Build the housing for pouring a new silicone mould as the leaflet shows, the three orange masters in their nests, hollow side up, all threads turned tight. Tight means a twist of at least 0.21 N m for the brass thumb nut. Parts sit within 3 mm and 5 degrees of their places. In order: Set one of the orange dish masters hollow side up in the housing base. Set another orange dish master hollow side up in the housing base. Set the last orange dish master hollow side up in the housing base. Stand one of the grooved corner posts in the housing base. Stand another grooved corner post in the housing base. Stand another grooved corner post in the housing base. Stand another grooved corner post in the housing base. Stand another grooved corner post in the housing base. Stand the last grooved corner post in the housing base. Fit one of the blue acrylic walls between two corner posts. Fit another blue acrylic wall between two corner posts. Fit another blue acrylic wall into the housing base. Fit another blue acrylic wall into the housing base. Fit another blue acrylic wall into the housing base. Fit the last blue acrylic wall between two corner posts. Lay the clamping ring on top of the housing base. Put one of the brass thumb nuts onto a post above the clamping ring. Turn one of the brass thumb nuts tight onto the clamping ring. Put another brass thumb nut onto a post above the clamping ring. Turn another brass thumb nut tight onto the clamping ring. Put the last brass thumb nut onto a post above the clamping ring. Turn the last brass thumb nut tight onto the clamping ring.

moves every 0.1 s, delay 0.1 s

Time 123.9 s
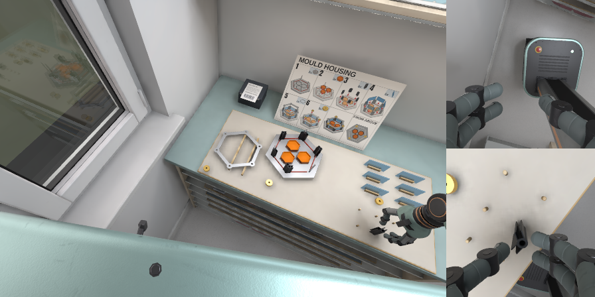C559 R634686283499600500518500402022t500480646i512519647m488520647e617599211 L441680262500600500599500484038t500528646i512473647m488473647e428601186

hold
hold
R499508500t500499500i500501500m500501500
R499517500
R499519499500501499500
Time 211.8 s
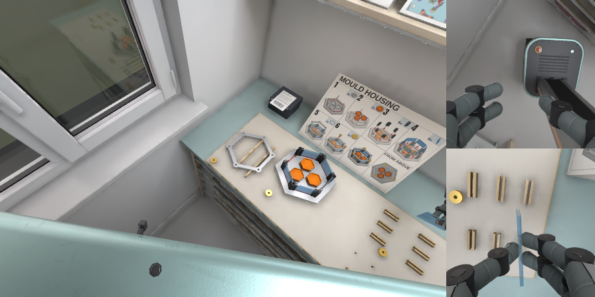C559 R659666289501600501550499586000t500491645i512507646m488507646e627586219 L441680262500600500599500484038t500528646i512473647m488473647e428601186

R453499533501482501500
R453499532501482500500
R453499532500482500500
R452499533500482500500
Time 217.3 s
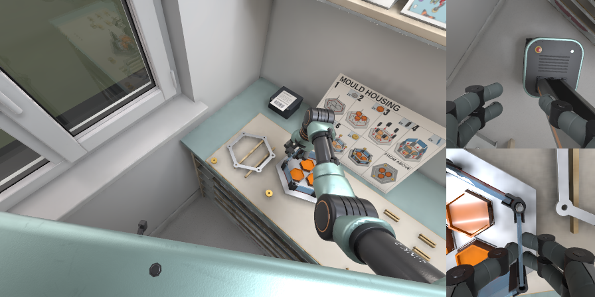C559 R569687354496600503434495575000t500491645i512507646m488507646e561614275 L441680262500600500599500484038t500528646i512473647m488473647e428601186

R500503499
R500502499
hold
R500502499
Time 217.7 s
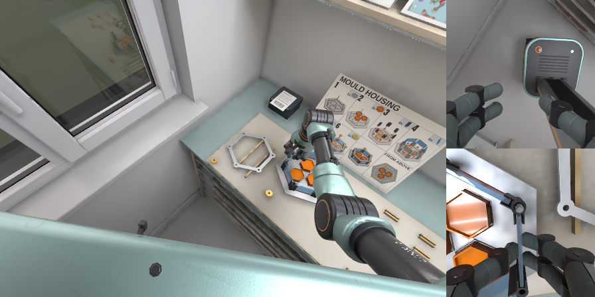C559 R569688354496600503434495575000t500491645i512507646m488507646e561614275 L441680262500600500599500484038t500528646i512473647m488473647e428601186

hold
R500499499
hold
hold
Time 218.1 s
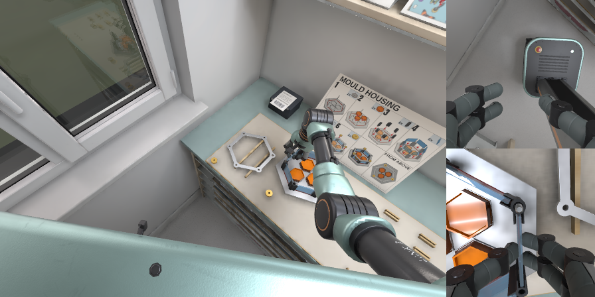C559 R569688354496600503434495575000t500491645i512507646m488507646e561614275 L441680262500600500599500484038t500528646i512473647m488473647e428601186

hold
hold
hold
hold
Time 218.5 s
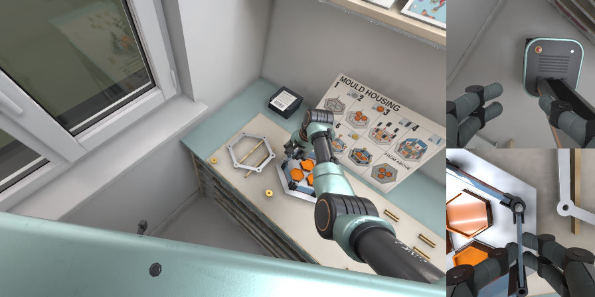C559 R569688354496600503434495575000t500491645i512507646m488507646e561614275 L441680262500600500599500484038t500528646i512473647m488473647e428601186

Rt500509496i500492497m500491496
Rt500503499i500497499m500497499
R500499498t500499500i500501500m500501500
Rt500498500i500502500m500502500
Rt500497500i500504500m500503500
Rt500496500i500504500m500504500
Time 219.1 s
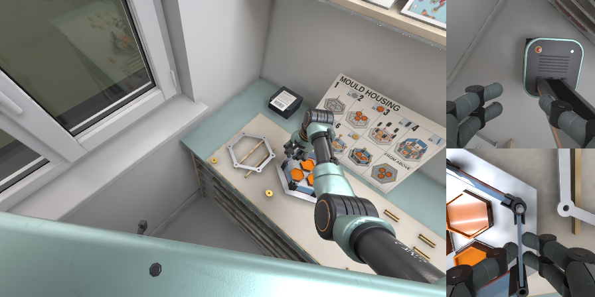C559 R569688354496600503434495575003t500489645i512510646m488509647e561614275 L441680262500600500599500484038t500528646i512473647m488473647e428601186

Rt500493500i500507500m500508500
Rt500495500
hold
hold
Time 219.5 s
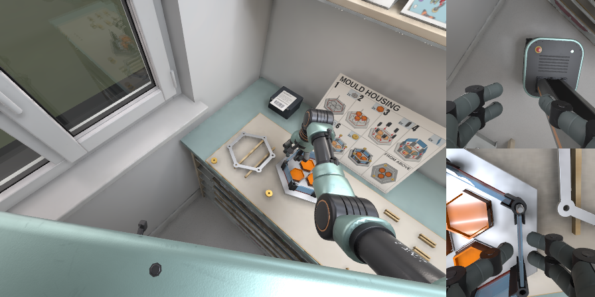C559 R569688354496600503434495575016t500483645i512516646m488516647e561614275 L441680262500600500599500484038t500528646i512473647m488473647e428601186

Rt500499500i500501500
hold
R500497499
R500486499499500499500
R499474499498500498500
R499466500498500498500
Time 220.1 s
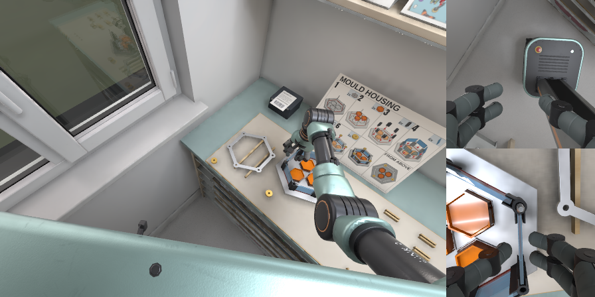C559 R569684354497600502434497575018t500482645i512517646m488517647e560614275 L441680262500600500599500484038t500528646i512473647m488473647e428601186

R500466499498500498500
R500477499
hold
R500498499
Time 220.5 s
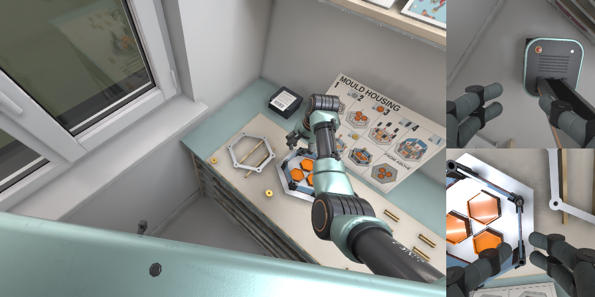C559 R569673354499600500434499575018t500482645i512517646m488517647e560614275 L441680262500600500599500484038t500528646i512473647m488473647e428601186

hold
B500501501
B499507510
B496517526
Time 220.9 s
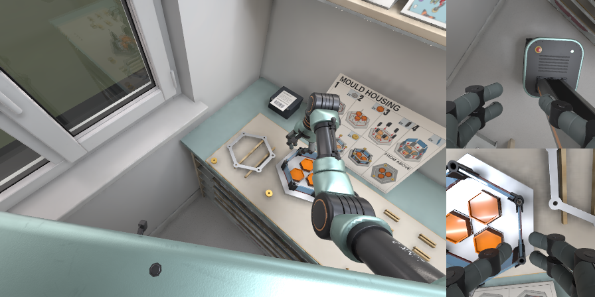C559 R569673354499600500434499575018t500482645i512517646m488517647e558614276 L441680262500600500599500484038t500528646i512473647m488473647e427601185

R497499499500500499500 B493529543
B491538556
B490543564
B489544566
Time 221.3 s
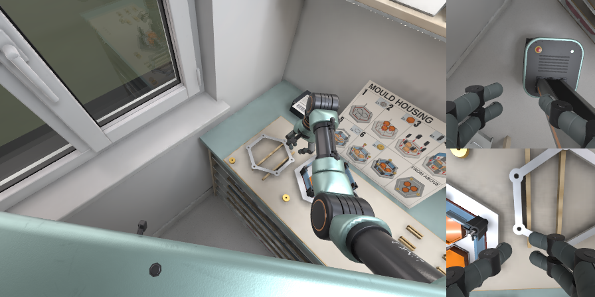C559 R568673354499600500434500575018t500482645i512517646m488517647e553614276 L440680261499600500599500484038t500528646i512473647m488473647e424601184

B490540560
B492532548
B495521533
B498508515
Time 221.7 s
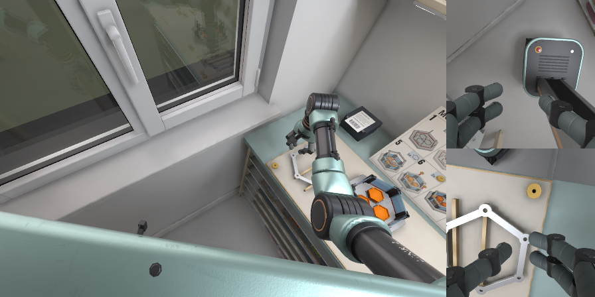C559 R570673354500600500434500575018t500482645i512517646m488517647e560614275 L442680261500600500599500484038t500528646i512473647m488473647e431601185

hold
hold
hold
hold
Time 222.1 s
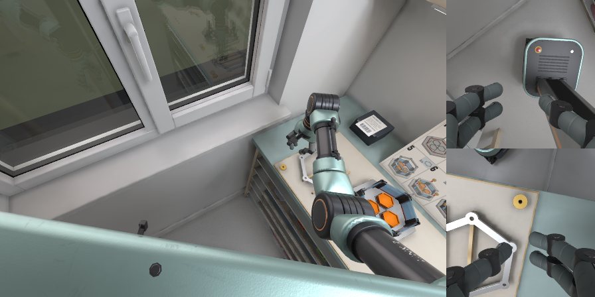C559 R569673354500600500434500575018t500482645i512517646m488517647e558614275 L441680262500600500599500485038t500528646i512473647m488473647e427601186

hold
hold
hold
hold
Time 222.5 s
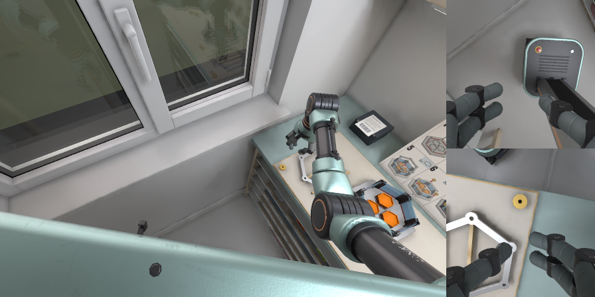C559 R569673354500600500434500575018t500482645i512517646m488517647e560614275 L442680262500600500599500484038t500528646i512473647m488473647e429601186

hold
hold
R509503496500493500500t500491500i500509500m500509500
R519508494500486500500t500483500i500517500m500517500
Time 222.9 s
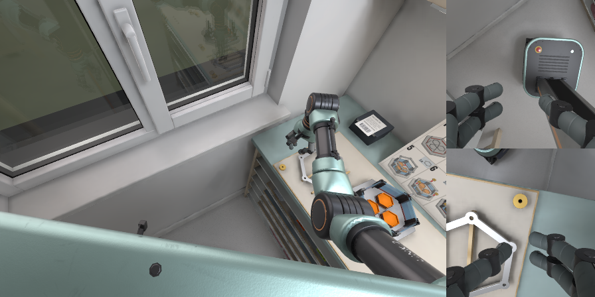C559 R569673354500600500434500575018t500482645i512517646m488517647e559614275 L441680262500600500599500484038t500528646i512473647m488473647e428601186

R531513491500479500500t500476500i500524500m500524500
R538516490500474500500t500473500i500528500m500528500
R543518489501471500500t500475500i500529500m500529500
R543518489501470500500t500479500i500524500m500523500
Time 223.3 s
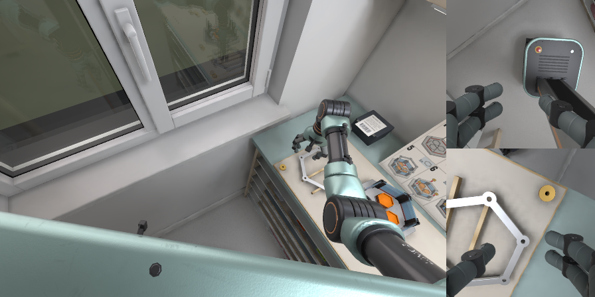C559 R583680351500600499413500549070t500456646i512543647m488543647e570615273 L441680262500600500599500484038t500528646i512473647m488473647e428601186

R540517489500472500500
R534514490500476500500t500491500m500507499
R525510493501481500500
R517507495501487500500
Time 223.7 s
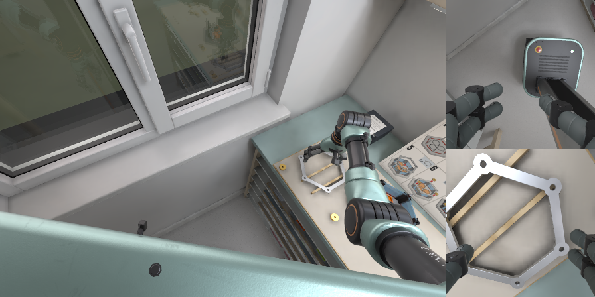C559 R599687346499600500401500513106t500438646i512562647m488561647e578613271 L441680262500600500599500484038t500528646i512473647m488473647e428601186

R509503497500493499500t500499500
R503500498
hold
hold
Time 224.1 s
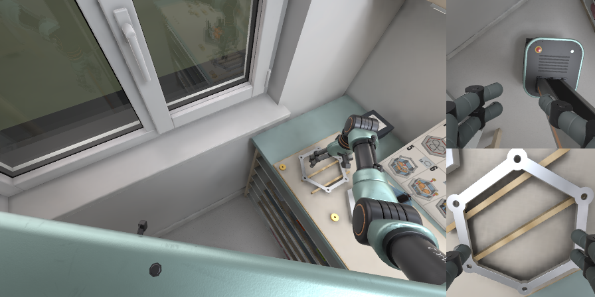C559 R602688346500600500400500504108t500437646i512562647m488562647e580613271 L441680262500600500599500484038t500528646i512473647m488473647e428601186

hold
hold
R498499499
hold
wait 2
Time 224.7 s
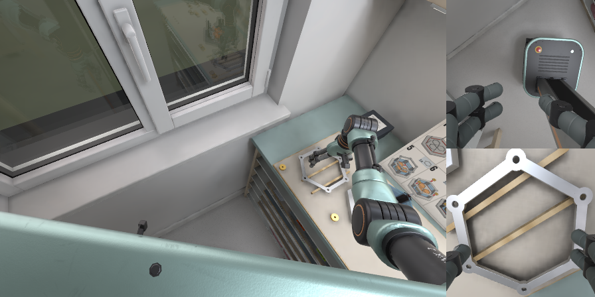C559 R602688346500600500400500504108t500437646i512562647m488562647e579613271 L441680262500600500599500484038t500528646i512473647m488473647e428601186

R500511498
R500522498
R499525498
R499519500
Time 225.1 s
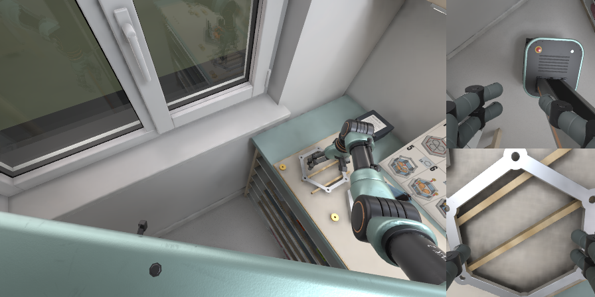C559 R602696346500600500400500504108t500437646i512562647m488562647e579611274 L441680262500600500599500484038t500528646i512473647m488473647e428601186

R499512499
hold
R500499498
hold
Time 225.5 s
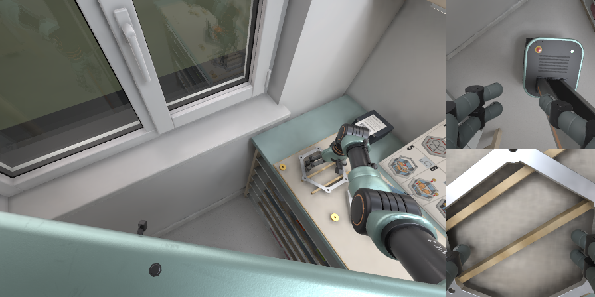C559 R602699345500600500400500504108t500437646i512562647m488562647e579610275 L441680262500600500599500484038t500528646i512473647m488473647e428601186

R500499499500500501500t500496500i500505500m500504500
R500499499t500493500i500509500m500509500
Rt500493500
Rt500494500
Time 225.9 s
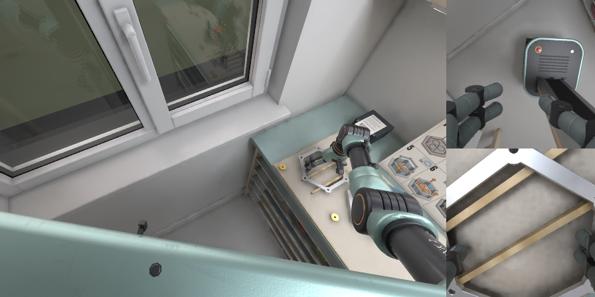C559 R602699345499600500400499504117t500433646i512567648m488567647e579610276 L441680262500600500599500484038t500528646i512473647m488473647e428601186

Rt500493499i500504499m500504499
Rt500492498i500505498m500505499
Rt500492497i500506498m500506498
Rt500491497i500507498m500507498
R500497499t500490496i500508497m500508497
R500486499t500489496i500509497m500509497
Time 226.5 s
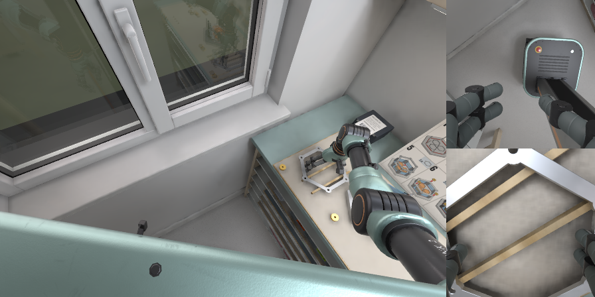C559 R602699345500600500400500504117t500433647i512567648m488567648e579610276 L441680262500600500599500484038t500528646i512473647m488473647e428601186

R500472500t500488495i500510496
R500458500501500499500t500487495i500511496m500510496
R500452498m500511496
R503455495t500485494i500512496m500512496
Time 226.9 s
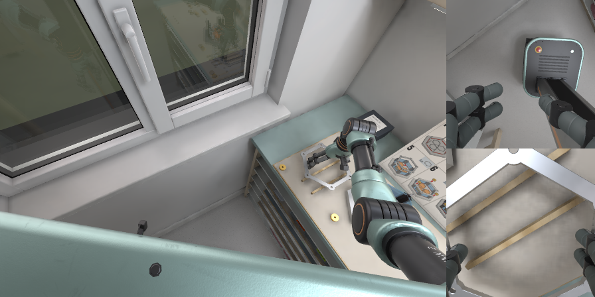C559 R602686345500600500400500504117t500433647i512567648m488567648e580614269 L441680262500600500599500484038t500528646i512473647m488473647e428601186

R509464490i500513495m500513496
R521475480499501500500m500513495
R532486468499502500500t500484493i500514494m500513494
R540493460500503500500i500514494m500514494
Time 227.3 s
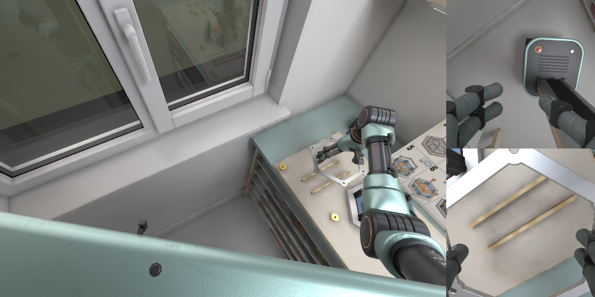C559 R608673339501600500400501505117t500433647i512568648m488568648e588616261 L441680262500600500599500484038t500528646i512473647m488473647e428601186

R543497457500503500500t500483493i500515494m500514494
R544499455500503500500i500515493m500515493
R541499457500502500500i500516493
R541499458500502500500m500516493
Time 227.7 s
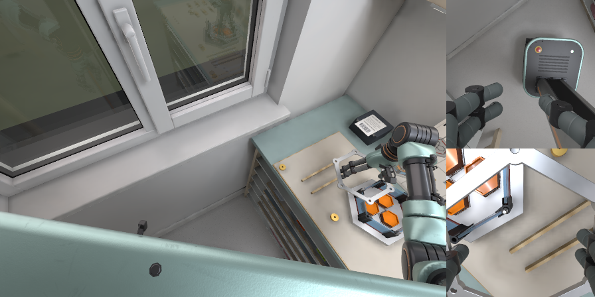C559 R626673322500600500400500509117t500434647i512568647m488568647e603613244 L441680262500600500599500484038t500528646i512473647m488473647e428601186

R541500459500503500500i500517493
R535503465500503499500
R528507471500502499500i500517493m500517493
R516511482i500518492m500517493
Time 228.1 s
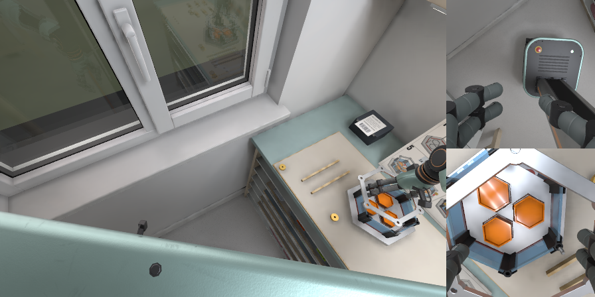C559 R642674306501600500401501513117t500435647i512569647m488569647e614605231 L441680262500600500599500484038t500528646i512473647m488473647e428601186

R507514491m500517493
R500509498m500517493
Rm500517493
Ri500518492
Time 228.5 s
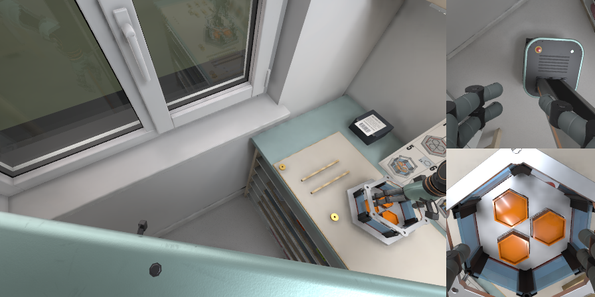C559 R645679302501600500401501513117t500436647i512570647m488570647e614606230 L441680262500600500599500484038t500528646i512473647m488473647e428601186

Rt500480492m500517492
hold
Ri500518492m500517492
R499498500t500479492m500517493
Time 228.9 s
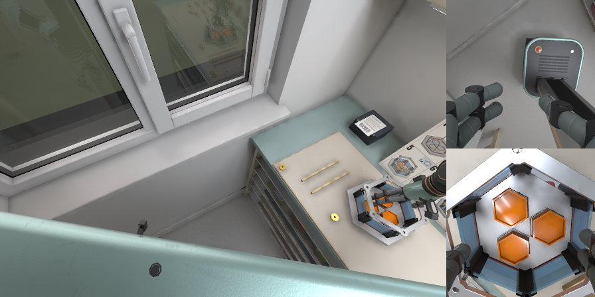C559 R645679302501600500401501513117t500436647i512571647m488571646e614606231 L441680262500600500599500484038t500528646i512473647m488473647e428601186

Rm500517493
R499498500t500478491
Ri500518492
Rt500477491
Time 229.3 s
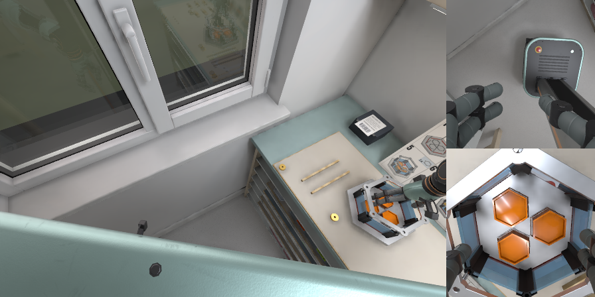C559 R645679302501600500401501513117t500437647i512571647m488571647e614606231 L441680262500600500599500484038t500528646i512473647m488473647e428601186

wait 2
R497499499500501499500
R497500499t500476491
hold
Ri500517492m500516492
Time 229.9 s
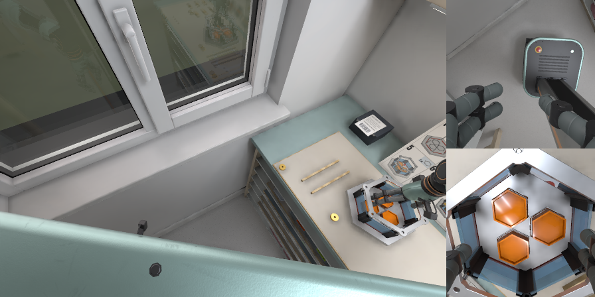C559 R645679302502600500401502514117t500437647i512571647m488571647e613606230 L441680262500600500599500484038t500528646i512473647m488473647e428601186

hold
Rt500476491
R499499500501500500500t500476491
hold
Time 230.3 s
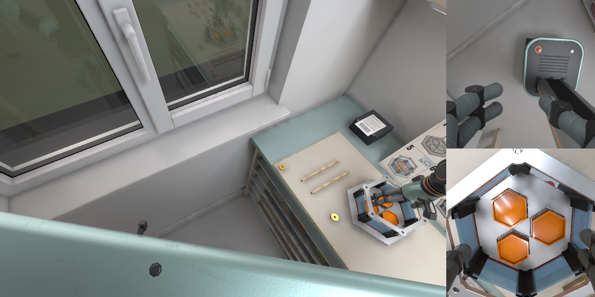C559 R645679302502600500401502514117t500437647i512571647m488571647e613606230 L441680262500600500599500484038t500528646i512473647m488473647e428601186

R499500499t500476490
R499501499t500475490
hold
R499500500i500518492
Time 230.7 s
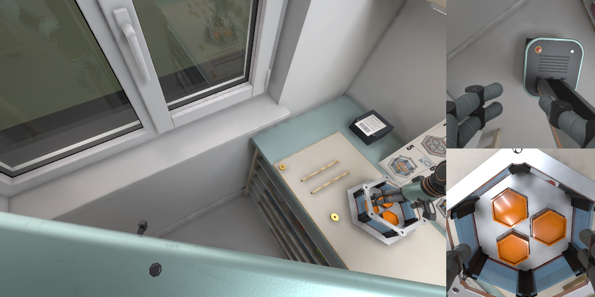C559 R645680302502600501401502514117t500436647i512570647m488571647e613606230 L441680262500600500599500484038t500528646i512473647m488473647e428601186

R499501500
R498503499
R499504499
R499504500i500519491m500518492
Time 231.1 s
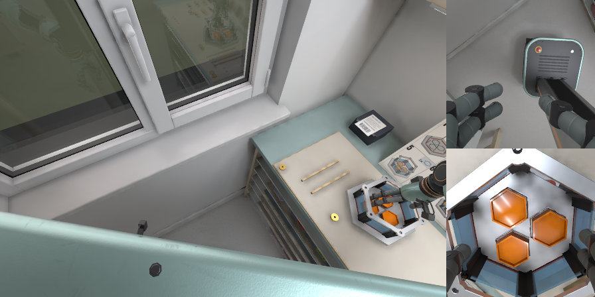C559 R645681302502600501401502514117t500436647i512570647m488570647e612607231 L441680262500600500599500484038t500528646i512473647m488473647e428601186

R499503500
R499503500
R499504499t500475490
R499503500
